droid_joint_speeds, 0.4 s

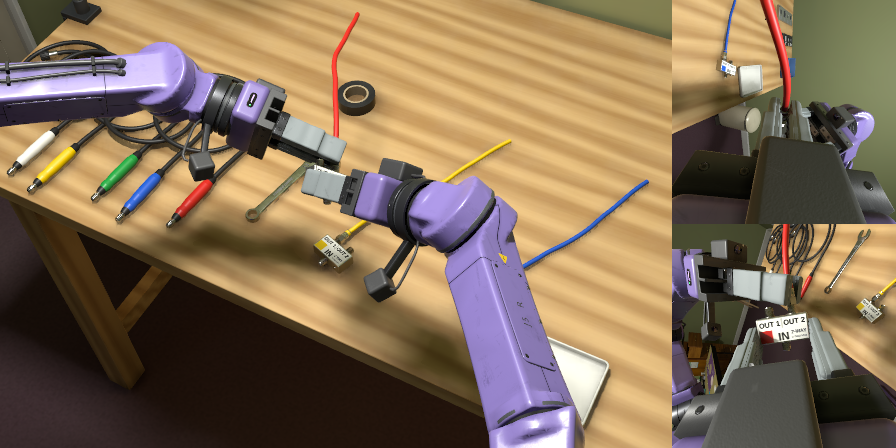R joints 108 31 76 82 148 51 153, 575 47 1053, 4 91 -42, 60 -36 -71, 54. L joints 124 47 54 94 5 -35 11, 615 82 1056, 37 -85 -37, -9 -43 90, 11. Torso joints 661. Camera 92 -438 1865, 43 44 -79, 63 -77 -8

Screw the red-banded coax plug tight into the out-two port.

[0.00, 0.00, 0.00, 0.00, 0.00, 0.00, 0.00, 0.53, -1.27, 0.01, 1.09, -0.37, 0.87, -0.66, -1.34, 0.92, 0.000]
